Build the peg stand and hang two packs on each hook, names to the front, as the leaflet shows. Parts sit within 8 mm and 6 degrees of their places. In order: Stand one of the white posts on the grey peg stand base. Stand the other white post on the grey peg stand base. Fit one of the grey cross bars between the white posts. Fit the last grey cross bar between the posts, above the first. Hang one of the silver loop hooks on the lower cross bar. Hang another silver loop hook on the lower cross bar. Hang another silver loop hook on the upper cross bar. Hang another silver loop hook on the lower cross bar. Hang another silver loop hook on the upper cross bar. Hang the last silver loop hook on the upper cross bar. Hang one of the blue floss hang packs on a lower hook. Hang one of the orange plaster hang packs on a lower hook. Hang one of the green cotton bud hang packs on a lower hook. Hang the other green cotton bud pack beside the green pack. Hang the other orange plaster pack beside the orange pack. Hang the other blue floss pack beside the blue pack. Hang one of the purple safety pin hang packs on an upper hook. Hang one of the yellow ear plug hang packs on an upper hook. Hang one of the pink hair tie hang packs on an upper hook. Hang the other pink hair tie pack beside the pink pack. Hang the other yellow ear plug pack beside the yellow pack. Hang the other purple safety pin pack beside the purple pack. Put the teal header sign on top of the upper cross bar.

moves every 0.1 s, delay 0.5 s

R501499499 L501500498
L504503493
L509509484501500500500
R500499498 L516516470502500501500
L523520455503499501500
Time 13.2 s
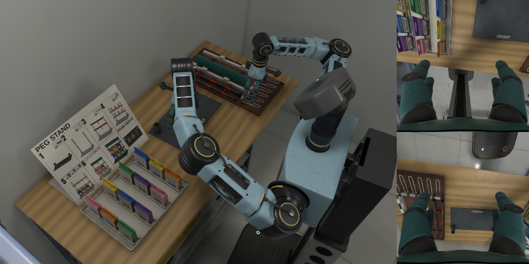C551 R558746510500600500453500412112t519434631i519566631m481566631r481434631e632708517 L486731458500600500547500588112t519566631i519434631m481434631r481566631e499687383

L528521443503499501500
L531519435503499500500
L532516433503499500500
L531513434503499500500
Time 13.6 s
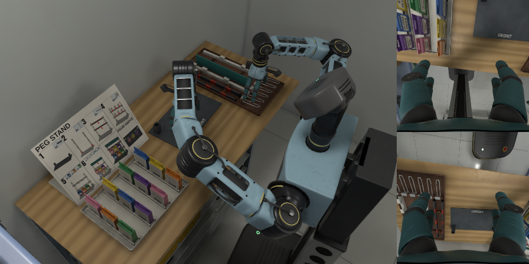C551 R558746510500600500453500412112t519434631i519566631m481566631r481434631e632708517 L488733454500600501547499588112t519566631i519434631m481434631r481566631e496687378

L527509441
L521506452501500499500e502502455
L514503468500500499500
L508502482
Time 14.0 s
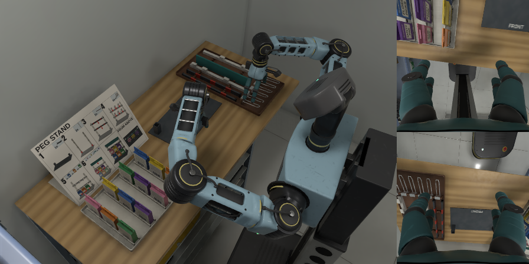C551 R558746510500600500453500412112t519434631i519566631m481566631r481434631e632708517 L496739438498600505546497589112t519566631i519434631m481434631r481566631e491687362

hold
hold
hold
L500499499500500500500
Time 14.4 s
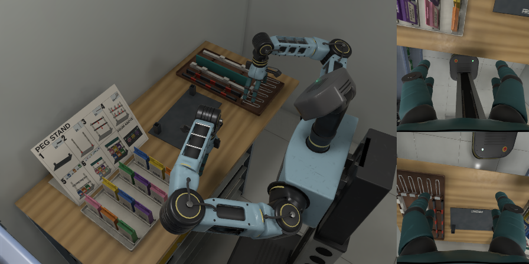C551 R558746510500600500453500412112t519434631i519566631m481566631r481434631e632708517 L505742419497600508546494589112t519566631i519434631m481434631r481566631e490688340

hold
hold
L501499498
hold
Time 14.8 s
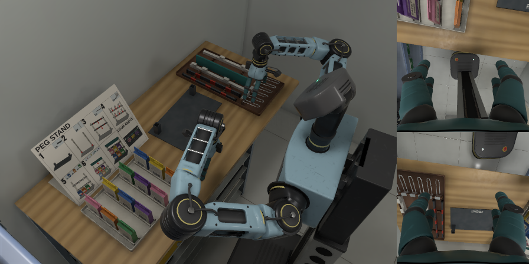C551 R558746510500600500453500412112t519434631i519566631m481566631r481434631e632708517 L506743417498600508545494589112t519566631i519434631m481434631r481566631e490688338

hold
L500499498
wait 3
B500499501
B498494505
B496484513
B494472522
B492462531
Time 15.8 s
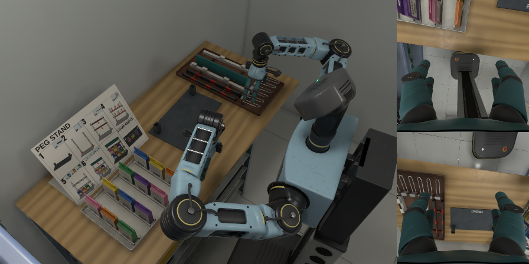C551 R558746510500600500453500412112t519434631i519566631m481566631r481434631e632708517 L506742417498600508545494589112t519566631i519434631m481434631r481566631e490688338

B490453538
B489446543
B489441547
B488438549
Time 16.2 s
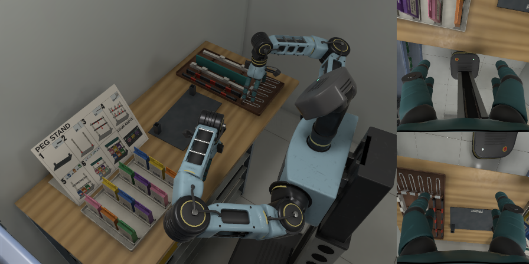C551 R557746511500600500455500411112t519434631i519566631m481566631r481434631e632708520 L507742417498600508543494590112t519566631i519434631m481434631r481566631e493688338

B488438550
B488440549
B489444546
B490449540
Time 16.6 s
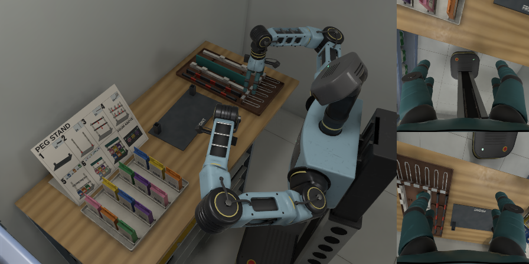C551 R558746523500600500466500406112t519434631i519566631m481566631r481434631e631708538 L519742424497600507533494594112t519566631i519434631m481434631r481566631e511688343

B491457534
B493467527
B495478519
B498489509
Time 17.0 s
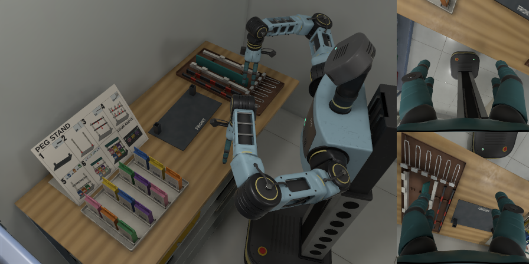C551 R555746537500600500480500402112t519434631i519566631m481566631r481434631e625708562 L531742434495600507519494598112t519566631i519434631m481434631r481566631e535688352

hold
hold
hold
hold
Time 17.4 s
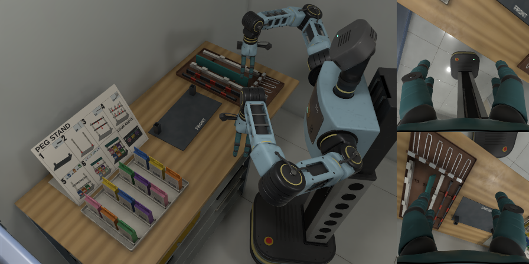C551 R553746547500600500489500401112t519434631i519566631m481566631r481434631e619708579 L538742441495600506510495599112t519566631i519434631m481434631r481566631e552688360

hold
R501503500e499502500 L501503500e500504500
R501509498e499509500 L501510498e500510500
R501518498e499517500 L500519498e500519500
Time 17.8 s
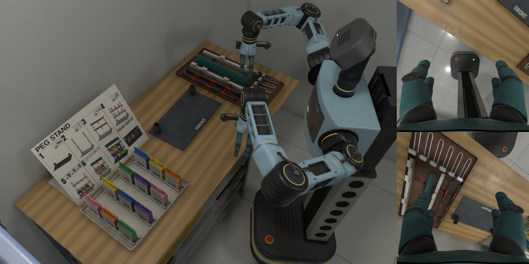C551 R552746546500600500490500401112t519434631i519566631m481566631r481434631e618708582 L538742440495600506509494599112t519566631i519434631m481434631r481566631e554688362

R501527499e500525500 L501527498e499526500
R501532499e500528500 L501532499e499529500
R501530499e500528500 L501531499e499529500
R501527499e499527500 L501528499e499528500
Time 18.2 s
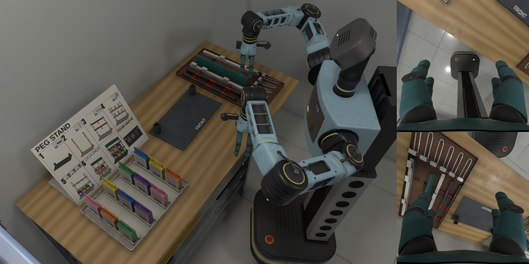C551 R552747547500600500490500401112t519434631i519566631m481566631r481434631e618708582 L539743441495600506509494599112t519566631i519434631m481434631r481566631e554688362

R501525499e499525500 L501525499e500526500
R501521499e499524500 L501521499e500525501
R501514499e499518500 L501514499e501519501
hold
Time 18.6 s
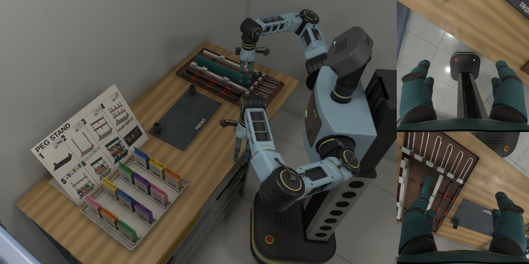C551 R552757547500600500490500401112t519434631i519566631m481566631r481434631e618718582 L538753441495600506509494599112t519566631i519434631m481434631r481566631e553698362

hold
hold
hold
R489503506500501499500t500502500i500498500m500498500r500502500
